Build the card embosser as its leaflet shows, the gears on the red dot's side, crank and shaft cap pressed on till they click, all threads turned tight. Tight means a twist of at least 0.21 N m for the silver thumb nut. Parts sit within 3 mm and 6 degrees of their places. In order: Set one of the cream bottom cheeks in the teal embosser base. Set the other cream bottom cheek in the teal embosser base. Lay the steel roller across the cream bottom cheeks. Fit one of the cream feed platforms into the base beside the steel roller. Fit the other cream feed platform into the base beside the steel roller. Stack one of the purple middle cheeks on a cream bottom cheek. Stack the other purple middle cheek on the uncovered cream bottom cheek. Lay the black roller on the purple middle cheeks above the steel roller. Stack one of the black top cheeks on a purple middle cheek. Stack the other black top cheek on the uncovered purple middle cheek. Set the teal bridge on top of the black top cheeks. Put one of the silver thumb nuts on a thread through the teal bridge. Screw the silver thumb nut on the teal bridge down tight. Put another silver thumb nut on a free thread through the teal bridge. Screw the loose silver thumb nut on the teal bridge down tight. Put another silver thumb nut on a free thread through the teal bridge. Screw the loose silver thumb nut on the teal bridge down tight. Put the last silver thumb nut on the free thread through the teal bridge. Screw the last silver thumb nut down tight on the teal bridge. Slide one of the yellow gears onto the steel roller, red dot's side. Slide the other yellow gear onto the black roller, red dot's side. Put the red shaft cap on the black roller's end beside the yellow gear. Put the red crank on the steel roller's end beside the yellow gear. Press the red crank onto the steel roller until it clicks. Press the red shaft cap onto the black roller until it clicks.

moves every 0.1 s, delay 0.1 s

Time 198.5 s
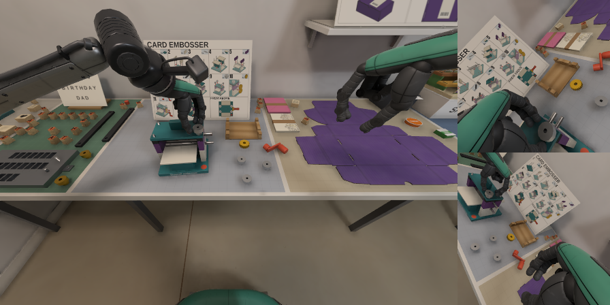C546 R556536308500600500453500588024t515527625i523566626m506567626r490541566l479539559e624524235 L474557335500600500464500407028t513475624i524432625m506432625r490460566l479461560e392529275 E500532

L495499486t502500500
L504500491e499496499
L511500496
L515500496
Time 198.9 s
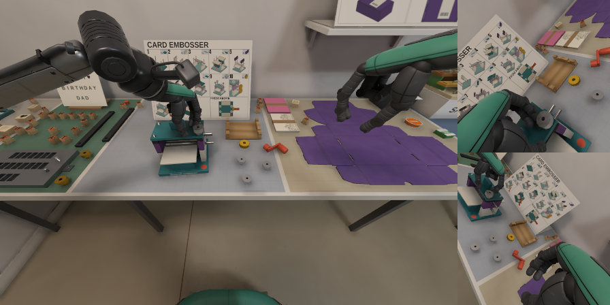C546 R556536308500600500453500588024t515527625i523566626m506567626r490541566l479539559e624524235 L473557331500600501465501406029t514474624i523429625m506432625r490460566l479461560e389529272 E500532

L516500493i501504500
L516499492
L515499492i500507499
L514500490
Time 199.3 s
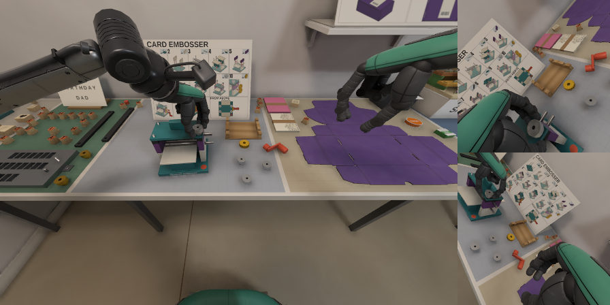C546 R556536307500600500453500588024t515527625i523566626m506567626r490541566l479539559e624524235 L479557330500600500465500406030t515474624i524431626m506428626r490460566l479461560e392528275 E500532

L511500491i500501499m500506498
L509500503i500498500
L506500517m500508497
L500500518
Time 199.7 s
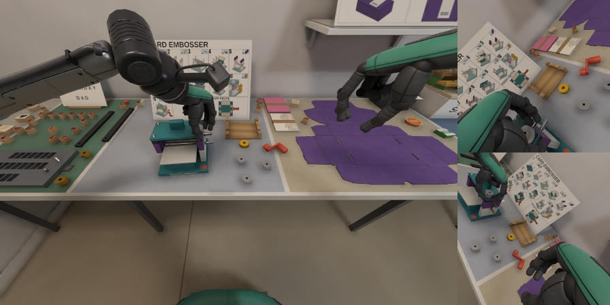C546 R556535308500600500453500588024t515527625i523566626m506567626r490541566l479539559e624524235 L483557329500600500464500407027t515474624i524433625m506431625r490460566l479461560e395528278 E500532

L493500510m500500501
L488500504m500498501
L485500503m500498501
L485500506
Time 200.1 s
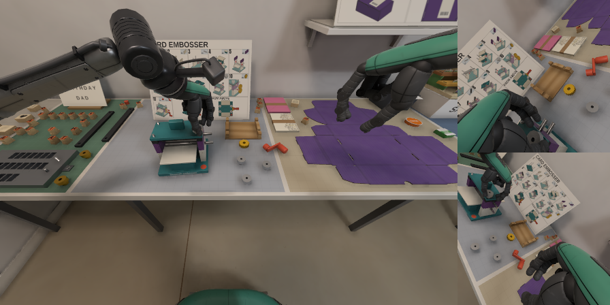C546 R556536307500600500453500588024t515527625i523566626m506567626r490541566l479539559e624524235 L481557333500600500464500407029t519476625i524432625m506433625r490460566l479461560e395529278 E500532

L486501508t495497499
L485501503t495494499
L484500497t496493499
L489499495t499497500
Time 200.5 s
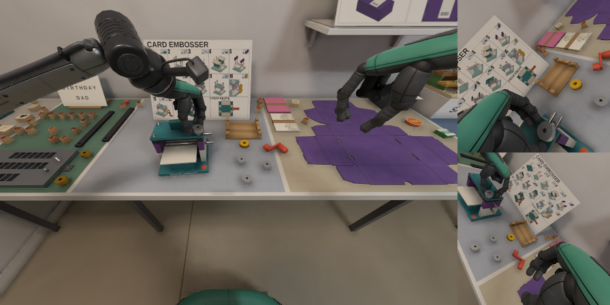C546 R556536307500600500453500588024t515527625i523566626m506567626r490541566l479539559e624524235 L474557335500600500464500407028t514475624i524432625m506432625r490460566l479461560e392529275 E500532

Lt501500500
hold
hold
L499500494t501501500e496496496
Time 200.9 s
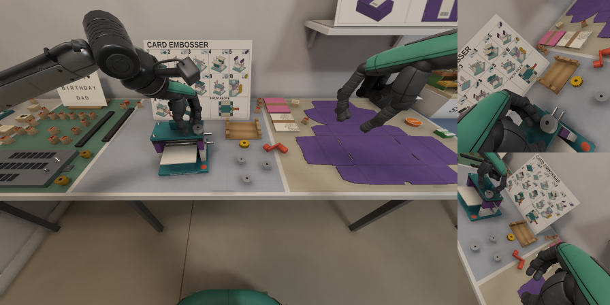C546 R556536307500600500453500588024t515527625i523566626m506567626r490541566l479539559e624524235 L472557334500600500464500407027t514474624i524432625m506432625r490460566l479461560e390530273 E500532

L499500489
L505499491
L511500496
L515500496
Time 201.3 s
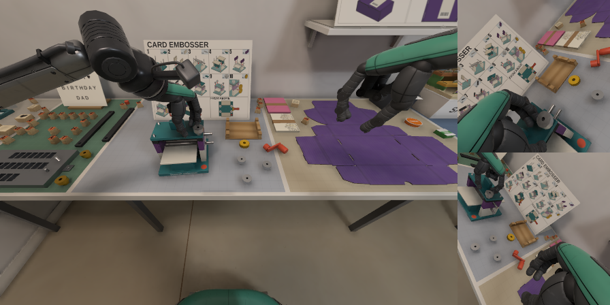C546 R556535308500600500453500588024t515527625i523566626m506567626r490541566l479539559e624524235 L473557332500600501464501407029t515475624i524430625m506432625r490460566l479461560e389529272 E500532

L516500493i500504500
L515500492
L514500492i500507499
L513500490
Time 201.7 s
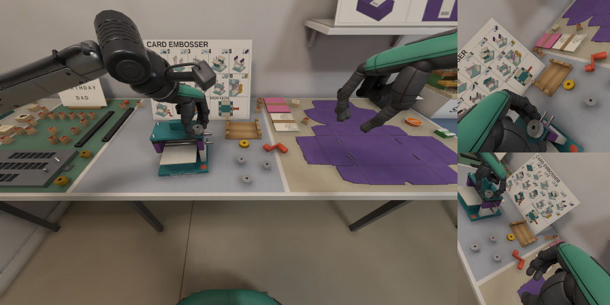C546 R556536307500600500453500588024t515527625i523566626m506567626r490541566l479539559e624524235 L479557330500600500465500406031t515475624i524430626m506428626r490460566l479461560e392528275 E500532

L512500490m500505499
L509500503i500499500m500508498
L506500517i500498500
L499500518m500506498
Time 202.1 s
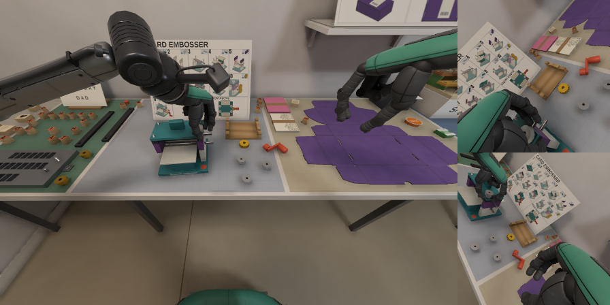C546 R556536308500600500453500588024t515527625i523566626m506567626r490541566l479539559e624524235 L483557330500600500464500407027t515475624i524434625m506432625r490460566l479461560e395528278 E500532

L493500510m501500500
L488499504m500498500
L486499503m500497501
L485500506t495498500
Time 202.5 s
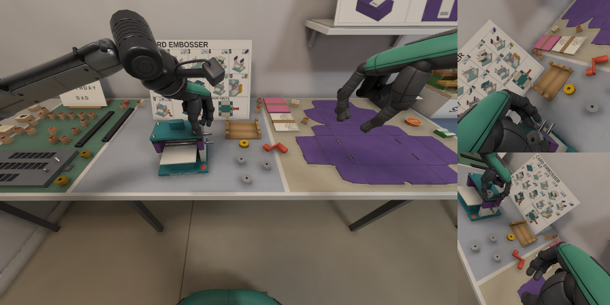C546 R556536308500600500453500588024t515527625i523566626m506567626r490541566l479539559e624524235 L480557333500600500464500407030t519477625i524432625m506433625r490460566l479461560e395529278 E500532

L485501508
L485500503t494494499
L484500496t496493499e488497488
L489499489t500498499
